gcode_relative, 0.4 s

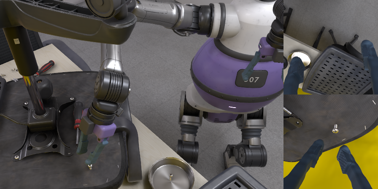R 612 -544 246, 31 -33 -89, 72 69 -1, 26. L 373 -52 341, 0 0 -100, 0 100 0, 100. Camera 1040 -377 895, -71 -4 -70, -6 100 1

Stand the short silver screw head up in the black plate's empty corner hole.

T1 G91 G1 X1.0 Y1.3 Z-16.7
